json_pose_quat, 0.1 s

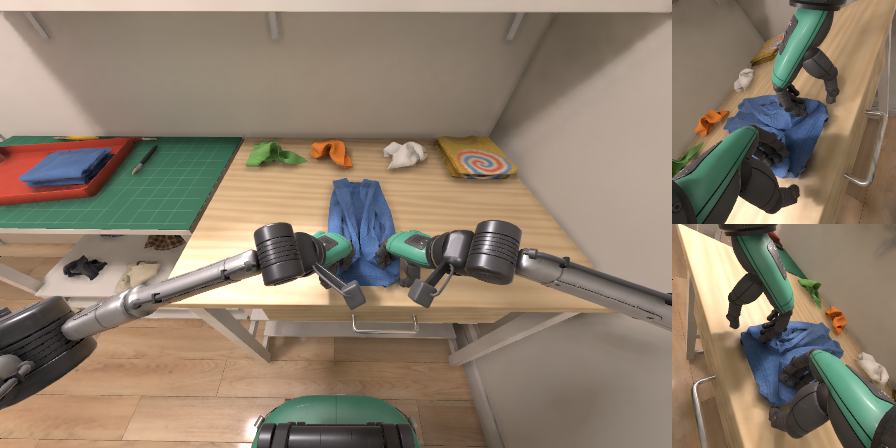R 404 -123 24, 1 0 -100, 81 58 1, 39, tips 15 20 124, 21 74 126, 4 74 125, -13 74 122, -28 76 109. L 402 0 23, 1 0 -100, -82 57 -1, 39, tips 15 -19 124, 21 -74 125, 4 -74 125, -13 -74 122, -27 -76 109. Base. Head 0 38. Camera 168 0 454, 66 0 -75, 0 -100 0
{"right": {"position": [0.404, -0.123, 0.024], "rotation": [0.002, 0.457, 0.889, 0.004], "gripper": 0.039, "thumb": [0.015, 0.020, 0.124], "index": [0.021, 0.074, 0.126], "middle": [0.004, 0.074, 0.125], "ring": [-0.013, 0.074, 0.122], "little": [-0.028, 0.076, 0.109]}, "left": {"position": [0.402, 0.000, 0.023], "rotation": [0.002, -0.464, 0.886, -0.002], "gripper": 0.039, "thumb": [0.015, -0.019, 0.124], "index": [0.021, -0.074, 0.125], "middle": [0.004, -0.074, 0.125], "ring": [-0.013, -0.074, 0.122], "little": [-0.027, -0.076, 0.109]}, "base": [0.000, 0.000, 0.000], "head": [0.001, 0.662]}

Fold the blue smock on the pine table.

{"right": {"position": [0.404, -0.123, 0.016], "rotation": [0.003, 0.457, 0.889, 0.004], "index": [0.021, 0.073, 0.126]}, "left": {"position": [0.402, 0.000, 0.015], "gripper": 0.040}}
